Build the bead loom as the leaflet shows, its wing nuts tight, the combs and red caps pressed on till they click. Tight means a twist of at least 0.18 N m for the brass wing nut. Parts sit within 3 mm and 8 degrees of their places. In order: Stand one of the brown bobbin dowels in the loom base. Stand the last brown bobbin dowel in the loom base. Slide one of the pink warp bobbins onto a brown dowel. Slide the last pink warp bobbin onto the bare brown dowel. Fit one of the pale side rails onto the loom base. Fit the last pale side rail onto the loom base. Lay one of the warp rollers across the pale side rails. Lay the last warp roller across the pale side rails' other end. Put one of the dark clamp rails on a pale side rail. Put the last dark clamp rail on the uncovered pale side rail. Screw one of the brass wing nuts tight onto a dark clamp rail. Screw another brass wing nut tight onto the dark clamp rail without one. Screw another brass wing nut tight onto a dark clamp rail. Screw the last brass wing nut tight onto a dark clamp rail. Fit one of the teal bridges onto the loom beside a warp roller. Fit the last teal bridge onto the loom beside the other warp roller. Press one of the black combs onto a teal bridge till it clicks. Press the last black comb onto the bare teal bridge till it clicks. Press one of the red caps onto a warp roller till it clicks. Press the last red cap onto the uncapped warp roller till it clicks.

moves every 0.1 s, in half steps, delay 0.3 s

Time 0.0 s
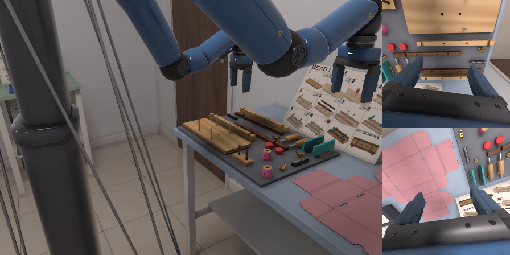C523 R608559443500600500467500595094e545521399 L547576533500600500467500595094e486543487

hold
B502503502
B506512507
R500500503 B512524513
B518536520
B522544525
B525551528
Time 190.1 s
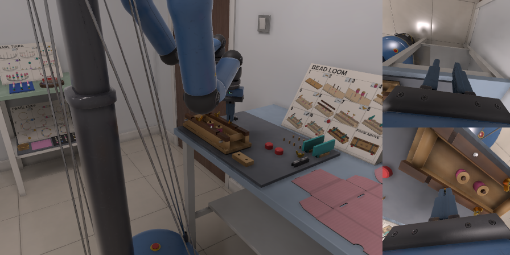C523 R536604519500600500410500544002e507558446 L531599617500600500589500546029e478544557

R502500499500600500500
R502500499500598500500
R502500499500598500500
R502500499500600500500
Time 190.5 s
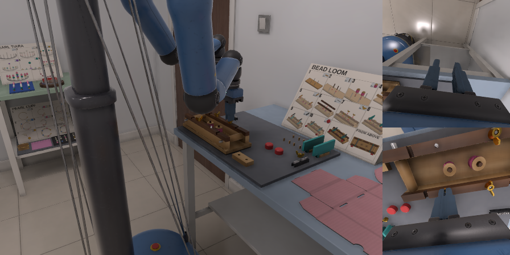C523 R536604519500600500457500590002e507558446 L531599617500600500589500546029e478544557

R504500498500600500500
R503500496500600500500
R503500496500600500500
R503500496500600500500
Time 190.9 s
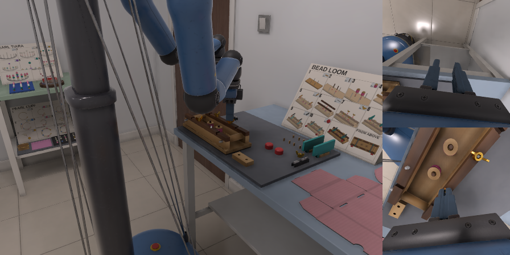C523 R536604519500600500531500595002e507558446 L531599617500600500589500546029e478544557

R502500495500600500500
R502500495500594500500
R502500495498558501500
R501500493498522501500
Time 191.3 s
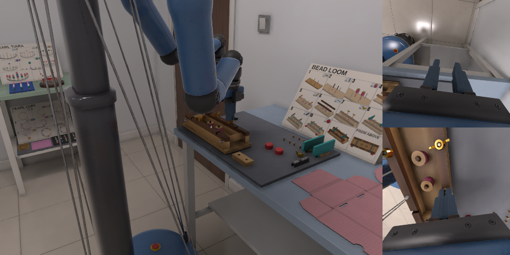C523 R536604520500600501592500539002e507558446 L532600617500600500589500546029e478544557

hold
hold
R501500493500516500500
R501500493500526500500
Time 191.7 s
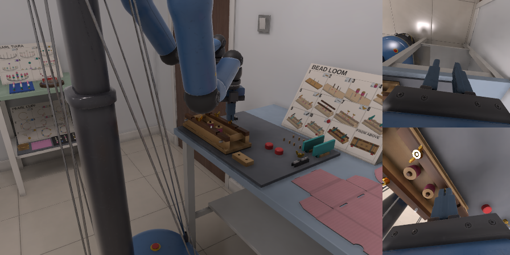C523 R536604520500600501599500515002e507557446 L532600617500600500589500546029e478544557

R499500494499520498500
hold
R499500494498504501500
hold
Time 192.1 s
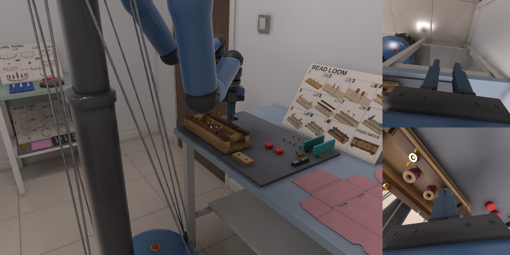C523 R537604520500600501600500503002e507558446 L532600617500600500589500546029e478544557

R499500494498502501536
R500500496
R500500496500500500500
hold
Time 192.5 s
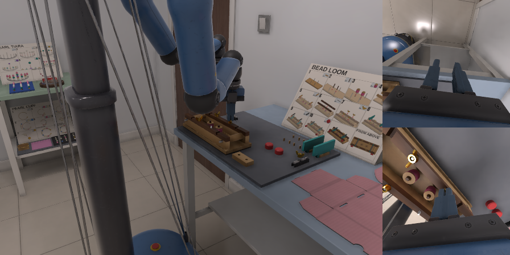C523 R537604520500600501600500503002e507558446 L532600617500600500589500546029e478544557

R501496497
R506484495499498498500
R518474487499494498476
R542480468498486501500
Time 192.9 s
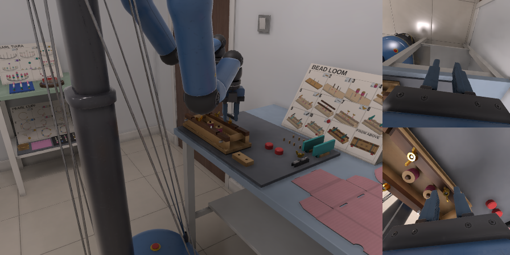C523 R537604519500600501600500503038e507558445 L532599617500600500589500546029e478544557

R564490449498478501500
R577500438500474500500
R580506437500474500500
R582510436499474498500
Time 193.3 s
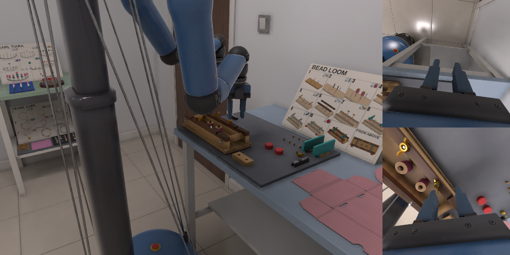C523 R545600512500600500599500513023e508558443 L531599617500600500589500546029e478544557

R580514437499472498500
R580514437499472498500
R582512436499474498500
R582514436499474498500
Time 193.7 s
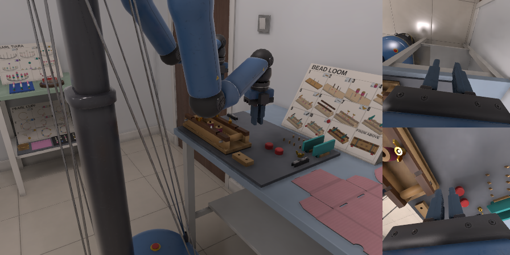C523 R561602500500600501595500530014e510558440 L532599617500600500589500546029e478544557

R580516437497472499500
R576516441497474499500
R569518449499478498500
R544526467499486498500
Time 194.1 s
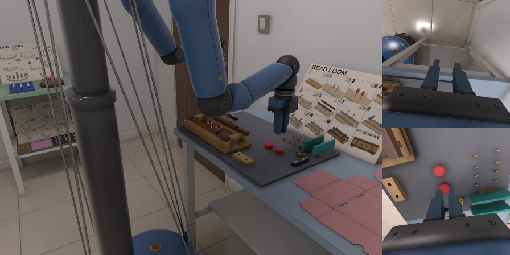C523 R582606484500600500586500552014e516557439 L532599617500600500589500546029e478544557

R521532483500492500500
R508536494
R502536499499500498500
R500524500
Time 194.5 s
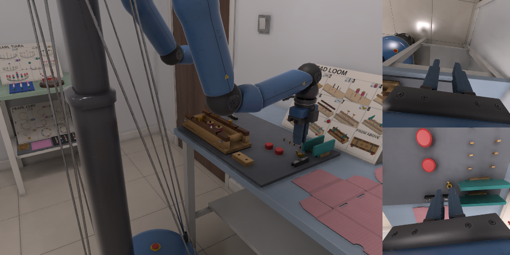C523 R592611476500600500579500561014e521556438 L532599617500600500589500546029e478544557

hold
hold
hold
R501508502
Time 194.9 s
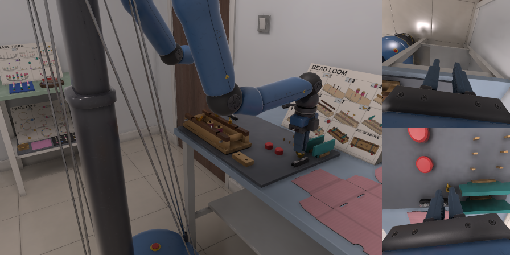C523 R592617476500600500579500562014e522556438 L532599617500600500589500546029e478544557

R501516502500502500500
R501518502
R501514502
R500508500
hold
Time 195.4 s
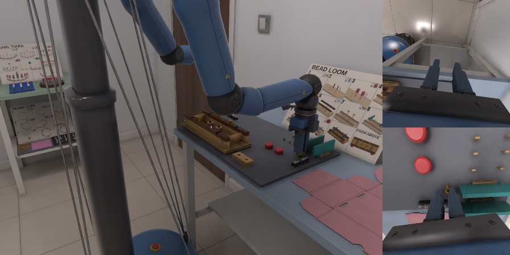C523 R592619476500600500579500561014e522556439 L532599617500600500589500546029e478544557

hold
R500500500500500500486
hold
hold
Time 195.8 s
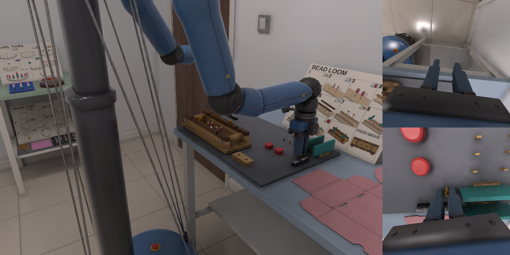C523 R593621476500600500579500561014e522556439 L532599617500600500589500546029e478544557

hold
hold
hold
hold
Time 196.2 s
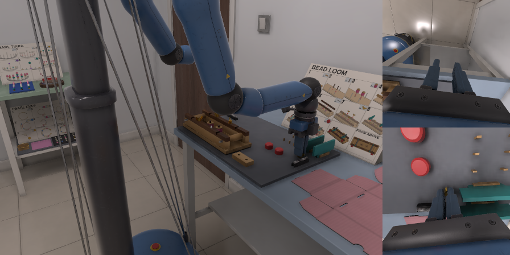C523 R593621476500600500579500561003e522556439 L532599617500600500589500546029e478544557

hold
R496478500
R487456504500496500500
R463444516500486500500
R437442526500478500500
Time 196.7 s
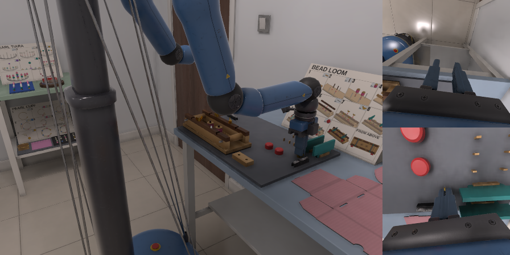C523 R592620476500600500579500561002e522556439 L532599617500600500589500546029e478544557

R418452533500472500500
R409466537501470502500
R404478540501468502500
R402484541501466502500
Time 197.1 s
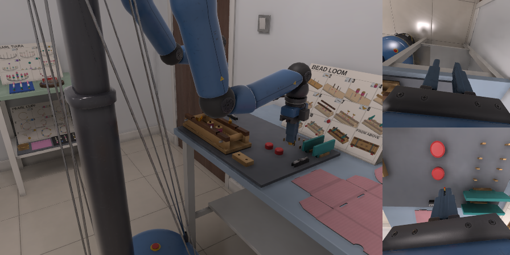C523 R580607481501600500569499572002e514558437 L532599617500600500589500546029e478544557

R402484541499466503500
R402484541499466503500
R402486541501466502500
R403486543501466502500
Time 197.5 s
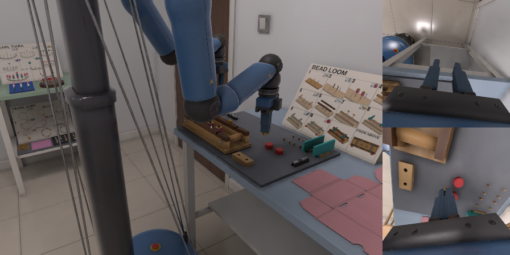C523 R559603490501600500549500587002e505560433 L532599617500600500589500546029e478544557

R402486541500466500500
R402486541500466500500
R406492539501466502500
R412498538501470502500
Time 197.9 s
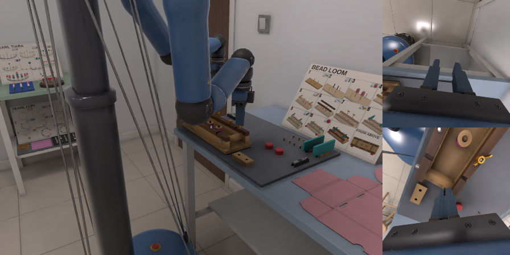C523 R537599499501600500525500597002e501560430 L532599617500600500589500546029e478544557

R436508529501478502500
R463516516501480502500
R484512508501448502500
R495504503500410500500
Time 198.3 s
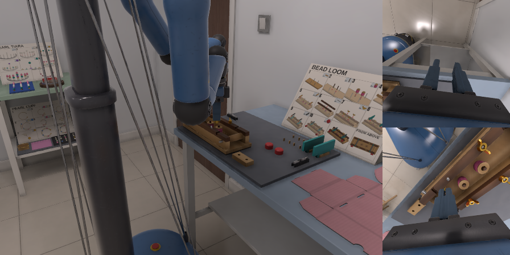C523 R520599506501600500505500600002e500560431 L532599617500600500589500546029e478544557

R500500500500394500500
R500500500500394500500
R500500500498392501500
R500500500498392501500
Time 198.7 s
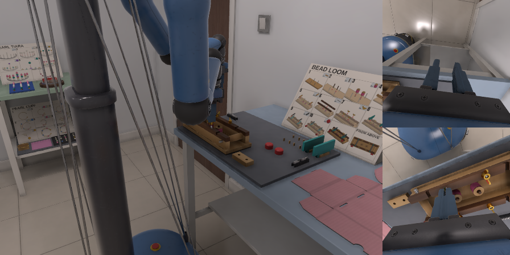C523 R517601508500600500448500585002e500560431 L532599617500600500589500546029e478544557

R500498500500392500500
R500498500500392500500
R500500500500392500500
R500500500500390500500
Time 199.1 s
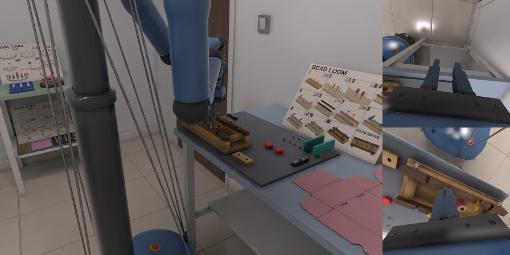C523 R517601508500600500404500529002e500560432 L532599617500600500589500546029e478544557

R500500500500390500500
R500500500502400499500
R500498500502438499500
hold
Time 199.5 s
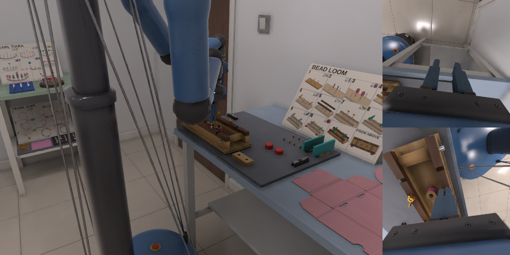C523 R517601508500600500420500440002e500560432 L532599617500600500589500546029e478544557

hold
R500500500500500500500
hold
hold
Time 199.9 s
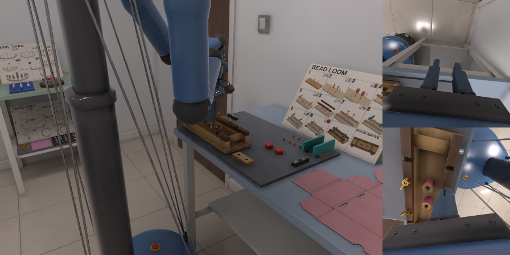C523 R517601508500600500440500420002e500560431 L532599617500600500589500546029e478544557

R497506499
R497512499
R500512500
R500510500
R500510500
R500510500
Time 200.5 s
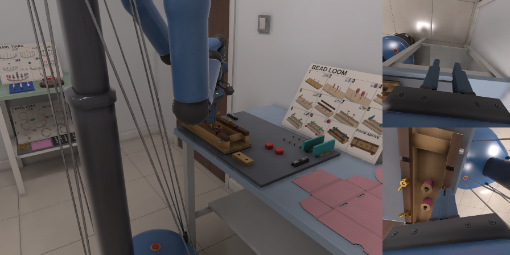C523 R517603508500600500439500420002e500560431 L532599617500600500589500546029e478544557

hold
hold
R500504500500544500500
R500504500500590500500
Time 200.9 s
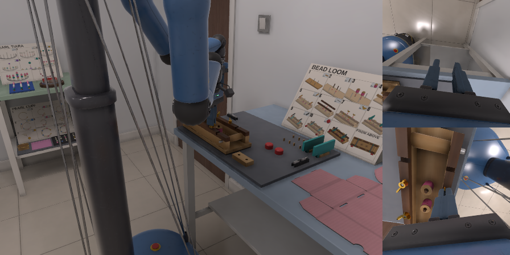C523 R517604508500600500439500420002e500560431 L532599617500600500589500546029e478544557

R500504500500606500500
R500504500500606500500
R500504500501606502500
R502504499501606502500
